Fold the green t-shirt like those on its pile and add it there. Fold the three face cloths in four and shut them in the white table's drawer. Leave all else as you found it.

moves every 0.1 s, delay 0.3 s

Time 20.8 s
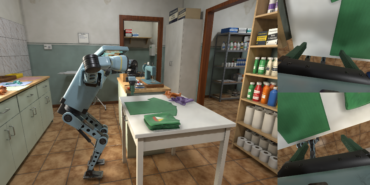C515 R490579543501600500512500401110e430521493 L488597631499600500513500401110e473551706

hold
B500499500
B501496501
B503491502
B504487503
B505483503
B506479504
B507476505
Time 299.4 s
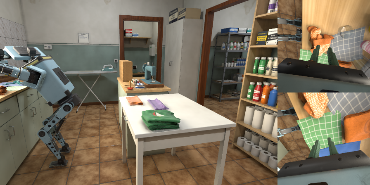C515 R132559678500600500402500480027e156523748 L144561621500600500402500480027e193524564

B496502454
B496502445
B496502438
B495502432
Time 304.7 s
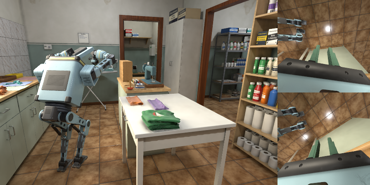C515 R374559749500600500522500598027e432523693 L318561761500600499522501598027e250524740

B473485417
B473485418
B473485420
B474485421
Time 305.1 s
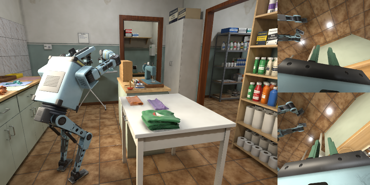C515 R405559716500600500546500589027e447523648 L354560742499600500546501589027e283524740

B474485423
B475486425
B476486428
B477487430
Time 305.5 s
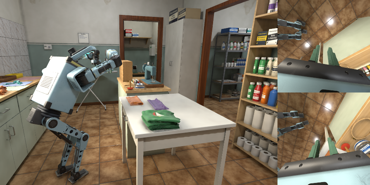C515 R427559679500600500567500575027e450523603 L383561717499600500567501575027e314524732

B478487433
B479488437
B480488440
B482489443
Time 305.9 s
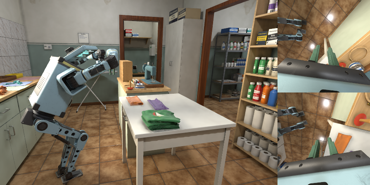C515 R437559642500600500581500558027e443523563 L403561688499600500581501558027e338524719

B483490447
B484490451
B485491455
B487492459
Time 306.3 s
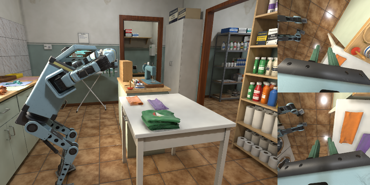C515 R439559610500600500591500542027e432523533 L415560662499600500591501542027e356524705

B488493463
B489493468
B491494473
B493495477
